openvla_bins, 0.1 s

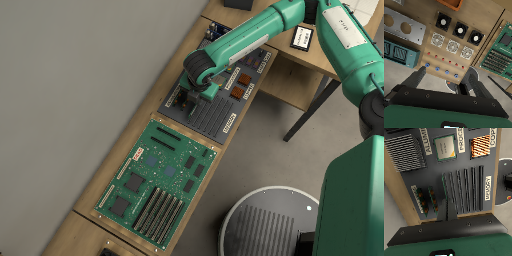R 21 -91 1040, 0 35 94, 88 45 -17, 2. L -169 447 642, 1 35 94, 27 -90 33, 110. Base. Camera 981, 0 -35 -94

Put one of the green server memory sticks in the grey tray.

128 128 128 128 128 128 0 128 128 128 128 128 128 255 128 128 128
